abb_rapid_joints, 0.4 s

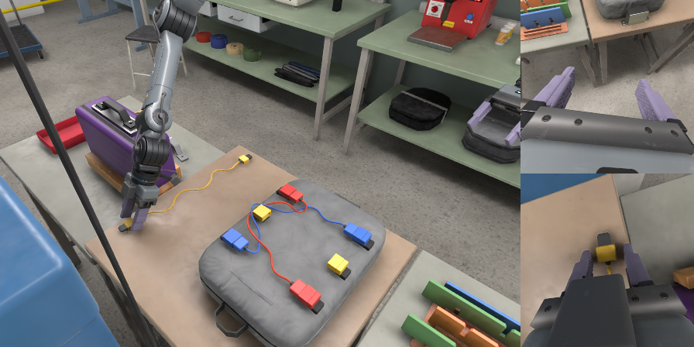R joints -11 40 -13 72 -8 -37 77, 378 -555 18, 37 -35 -86, -69 -72 0, 50. L joints -46 100 -49 115 38 19 -147, 186 382 220, 46 -60 -66, -85 -50 -13, 94. Torso joints 643. Base. Camera 982 -167 747, -74 -5 -67, -7 100 0
T_ROB_R: MoveAbsJ [-11.4,40.2,-13.3,72.4,-7.7,-37.2,77.2], vmax, fine, tool0;
T_ROB_R: g_MoveTo 49.9;
T_ROB_L: MoveAbsJ [-45.6,100.4,-49.0,115.1,37.9,19.3,-147.1], vmax, fine, tool0;
T_ROB_L: g_MoveTo 94.0;
Set_torso [643.1];
Set_base [0.0,0.0,0.0];

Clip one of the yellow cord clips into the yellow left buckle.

T_ROB_R: g_MoveTo 9.9;
Set_base [-0.1,-0.1,0.0];
